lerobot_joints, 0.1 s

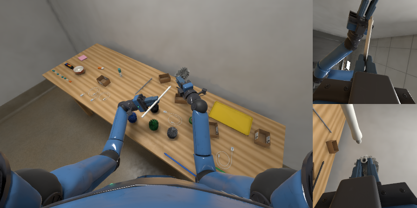R joints -2 3 115 27 -38 -121, 645 -134 1189, 94 31 -13, 8 16 98, 15. L joints -2 15 73 117 -93 14, 508 -1 1178, -8 -89 45, 28 42 86, 9. Torso joints 801. Base. Head 0 55. Camera 104 1 1716, 57 0 -82, 0 -100 0
{"right_j1.pos": -1.8, "right_j2.pos": 2.9, "right_j3.pos": 114.7, "right_j4.pos": 26.9, "right_j5.pos": -38.5, "right_j6.pos": -120.9, "right_grip.pos": 15, "left_j1.pos": -2.4, "left_j2.pos": 14.9, "left_j3.pos": 73.3, "left_j4.pos": 116.9, "left_j5.pos": -93.4, "left_j6.pos": 13.8, "left_grip.pos": 9, "t1.pos": 801.0, "forward.pos": 0.0, "left.pos": 0.0, "turn_left.pos": 0.0, "pan.pos": -0.1, "tilt.pos": 55.0}

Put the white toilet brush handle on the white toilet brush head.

{"right_j1.pos": -1.8, "right_j2.pos": 2.7, "right_j3.pos": 114.9, "right_j4.pos": 27.0, "right_j5.pos": -38.5, "right_j6.pos": -121.0, "right_grip.pos": 0, "left_j1.pos": -2.5, "left_j2.pos": 14.7, "left_j3.pos": 73.7, "left_j4.pos": 116.9, "left_j5.pos": -93.3, "left_j6.pos": 13.9, "left_grip.pos": 0, "t1.pos": 801.0, "forward.pos": 26.0, "left.pos": 15.2, "turn_left.pos": 0.9, "pan.pos": -0.2, "tilt.pos": 55.0}
